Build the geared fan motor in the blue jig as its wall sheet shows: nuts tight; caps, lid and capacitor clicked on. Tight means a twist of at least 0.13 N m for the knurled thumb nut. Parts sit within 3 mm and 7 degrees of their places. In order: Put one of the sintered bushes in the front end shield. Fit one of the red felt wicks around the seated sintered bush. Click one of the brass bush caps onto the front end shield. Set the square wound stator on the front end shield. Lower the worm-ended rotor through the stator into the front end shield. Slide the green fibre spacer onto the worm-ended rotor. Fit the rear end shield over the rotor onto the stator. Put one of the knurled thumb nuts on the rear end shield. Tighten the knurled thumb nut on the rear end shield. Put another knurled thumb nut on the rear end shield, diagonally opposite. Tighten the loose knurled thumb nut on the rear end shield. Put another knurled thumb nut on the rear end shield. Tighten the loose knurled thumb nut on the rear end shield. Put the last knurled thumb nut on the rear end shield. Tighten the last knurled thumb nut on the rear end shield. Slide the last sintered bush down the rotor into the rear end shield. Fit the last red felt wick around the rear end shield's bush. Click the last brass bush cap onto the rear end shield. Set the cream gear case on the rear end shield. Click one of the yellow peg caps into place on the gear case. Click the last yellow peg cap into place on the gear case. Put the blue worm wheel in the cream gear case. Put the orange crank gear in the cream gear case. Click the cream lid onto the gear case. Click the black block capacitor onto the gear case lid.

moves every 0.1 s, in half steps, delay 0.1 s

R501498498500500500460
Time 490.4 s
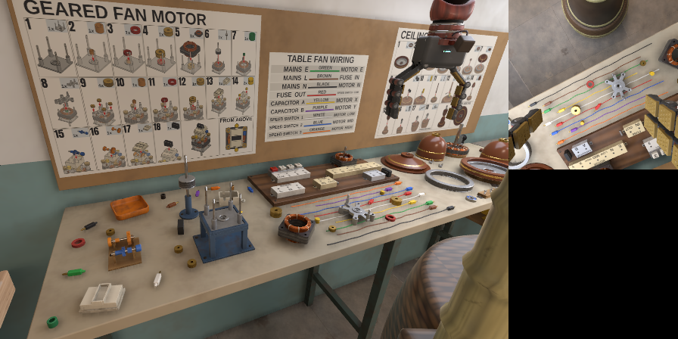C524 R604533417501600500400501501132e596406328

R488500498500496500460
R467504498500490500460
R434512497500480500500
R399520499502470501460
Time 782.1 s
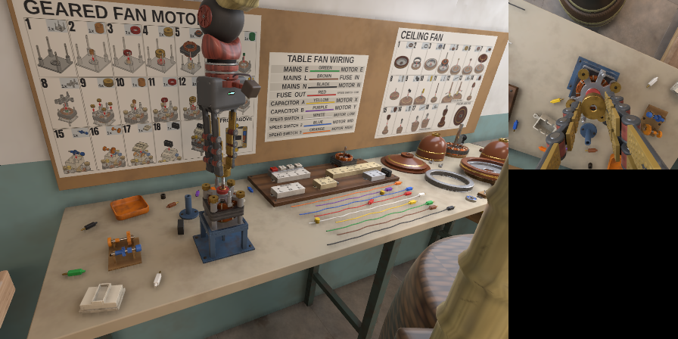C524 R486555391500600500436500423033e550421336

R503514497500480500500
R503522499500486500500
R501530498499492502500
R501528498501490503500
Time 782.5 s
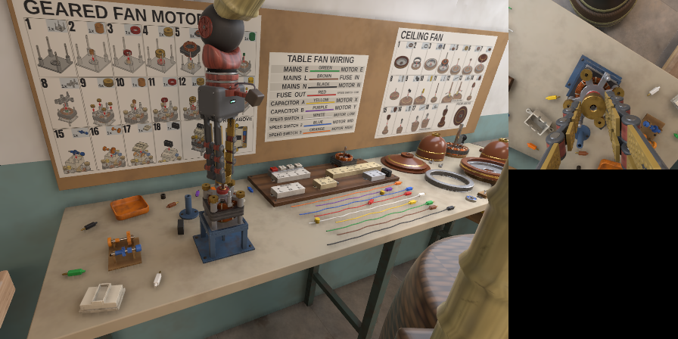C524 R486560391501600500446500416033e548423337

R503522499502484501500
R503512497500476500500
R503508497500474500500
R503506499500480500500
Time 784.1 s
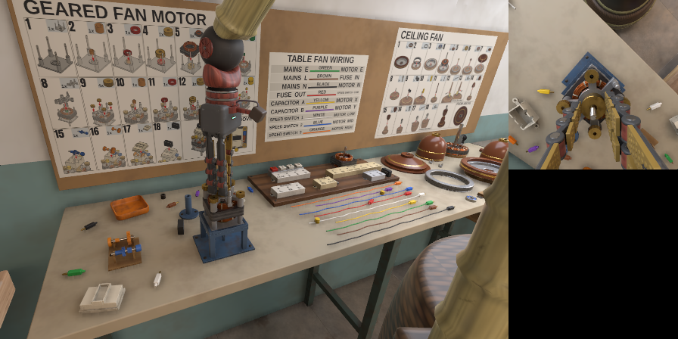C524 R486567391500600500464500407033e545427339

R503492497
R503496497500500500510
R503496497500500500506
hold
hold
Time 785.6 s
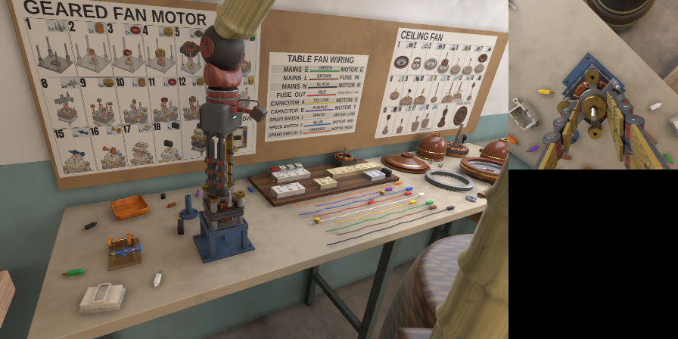C524 R486567391500600500464500407040e546426339

R501484496
R501468496
R503446499
R502434501500498500518
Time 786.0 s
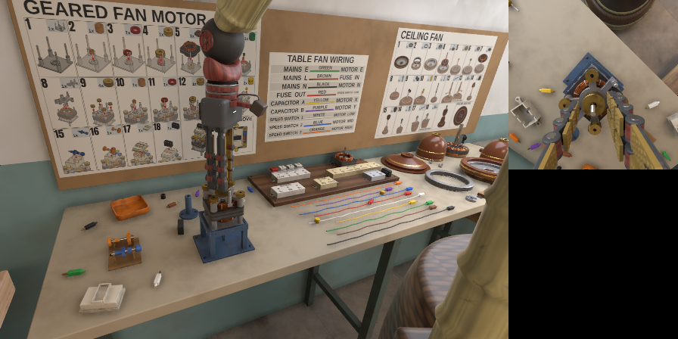C524 R486563391500600500464500407040e547425338

R502432513500494500500
R502444534500490500500
R502476566498480499500
R499508594498472499500
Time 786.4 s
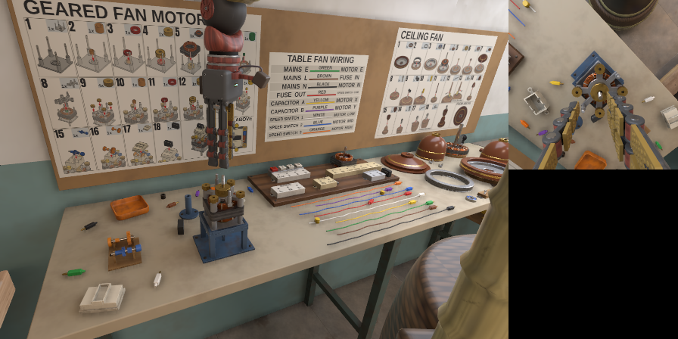C524 R486551396500600501469500405041e551421336

R499538607500468500500
R500558603502470501500
R503576589502472501500
R502588578504474501500
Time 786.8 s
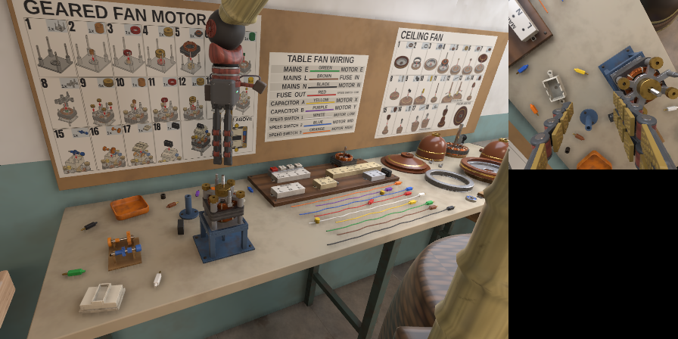C524 R486560418500600499491499400058e545430351

R501596574504476501500
R502600572504478501500
R501598568504480501500
R502592559504482501500
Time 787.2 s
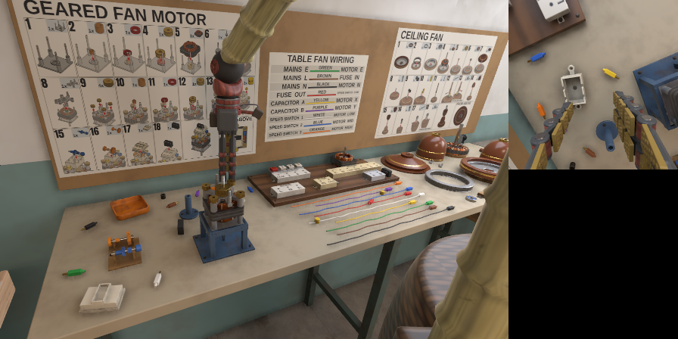C524 R486581434501600499508499400058e539447365

R502568540504486501500
R501542521
R500514506
R503502499502498501500
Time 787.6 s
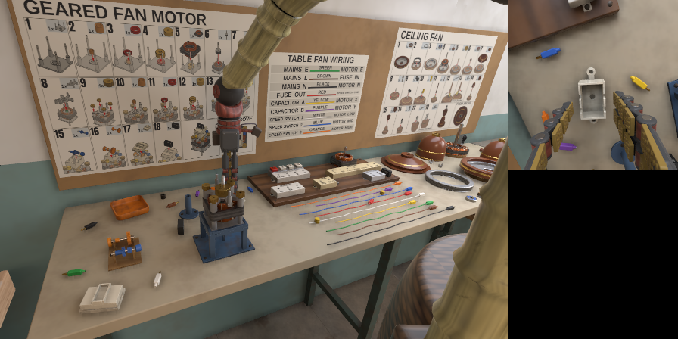C524 R485595442500600500516499401058e537460374

hold
hold
hold
hold
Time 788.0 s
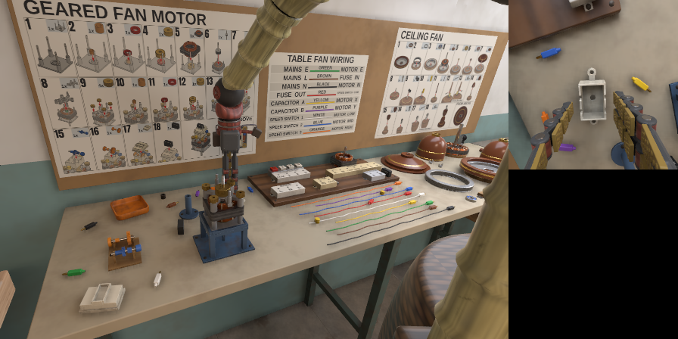C524 R486595442500600500517500401058e536461374

R501504498
R501514498
R501528498
R500534500499502502500
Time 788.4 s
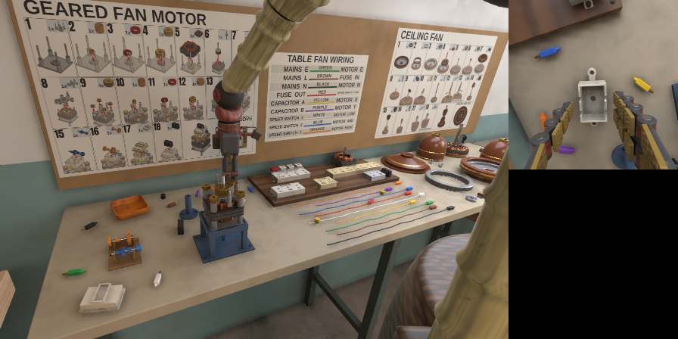C524 R485597442500600500517500401058e536462375

R503528499
R503518497
R503504497
hold
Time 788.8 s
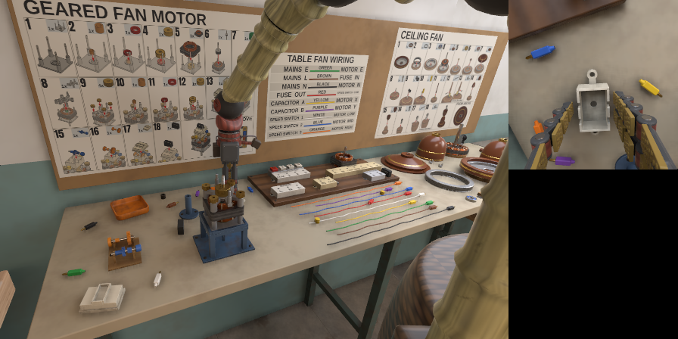C524 R485603442500600499516499401058e535466376

R503496499502500501471
hold
hold
hold
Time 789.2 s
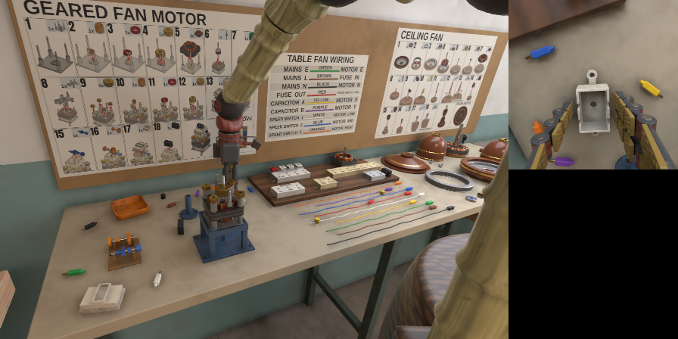C524 R485604442500600500516500401058e535466376

hold
hold
hold
hold
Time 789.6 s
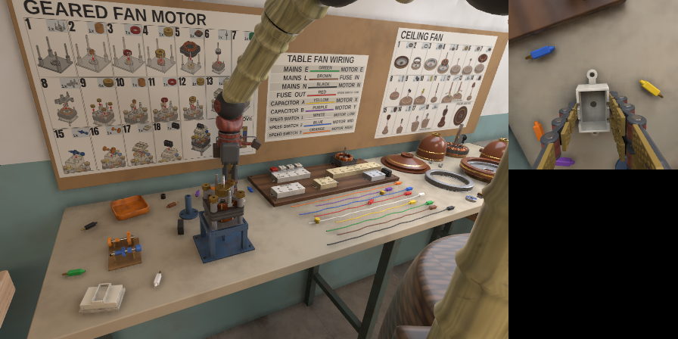C524 R485603442500600500516500401042e535466376

hold
hold
hold
hold
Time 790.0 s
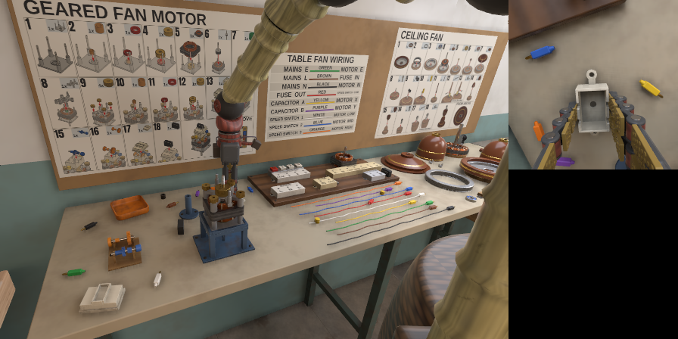C524 R485603442500600500516500401041e535466376

R501480496
R502462492500504500500
R502430480500514500500
R504408463498524499500
